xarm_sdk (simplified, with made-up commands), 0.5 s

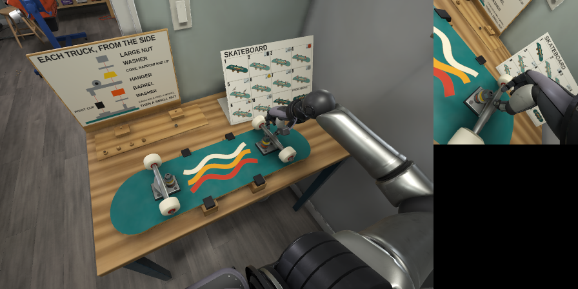R 441 -386 151, 0 0 -100, 100 6 0, 11, tips 13 23 104, 13 56 104, 6 37 62, -8 34 55. Base. Head -25 52. Camera 118 -34 635, 56 -26 -79, -42 -91 0
arm.set_servo_cartesian([440.5, -386.1, 151.2, 180.0, -0.2, 93.4])
arm.set_gripper_position(114)
arm.move_thumb(12.6, 22.7, 103.9)
arm.move_index(13.0, 55.6, 104.5)
arm.move_middle(5.6, 36.8, 61.6)
arm.move_ring(-8.4, 33.6, 55.3)
base.move(0.0, 0.0, 0.0)
head.move(-24.9, 51.9)

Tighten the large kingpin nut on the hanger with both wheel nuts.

arm.set_servo_cartesian([439.7, -375.4, 143.7, 179.7, 0.1, 120.3])
arm.set_gripper_position(159)
arm.move_thumb(12.7, 20.1, 104.8)
arm.move_index(13.1, 58.9, 105.3)
arm.move_middle(5.5, 36.8, 61.8)
arm.move_ring(-8.2, 33.7, 55.6)
